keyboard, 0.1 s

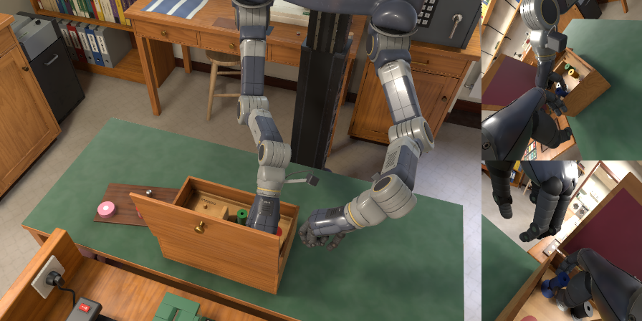R 54 911 520, -4 98 -19, -20 -20 -96, 21, tips 14 28 124, 23 63 125, 6 65 125, -10 43 56, -22 42 51. L 178 853 493, -7 98 -19, 93 0 -35, 30, tips 15 -24 124, 24 -70 126, 6 -69 125, -10 -40 66, -22 -39 60. Base. Camera 1040, -1 75 67, 100 2 0

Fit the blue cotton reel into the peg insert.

R> f2 x15 L> x1
